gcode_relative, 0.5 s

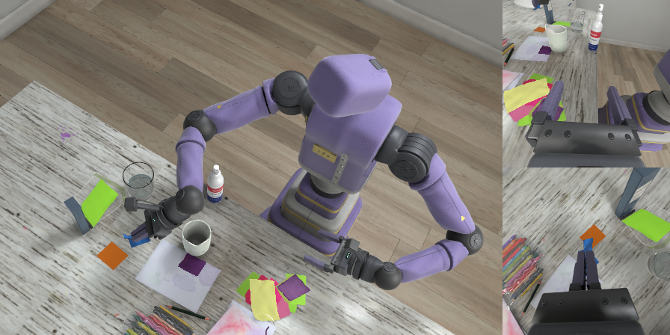R 516 -295 122, 53 -49 -69, -68 -73 0, 2. L 295 74 113, 3 -97 -26, -100 -3 0, 68. Camera 830 105 1214, -49 -22 -85, -53 84 9

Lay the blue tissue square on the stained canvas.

T1 G91 G1 X11.5 Y93.3 Z-16.3 A-2.7 B-3.0 C-18.3 S0.0
T2 G91 G1 X0.2 Y0.9 Z-0.1
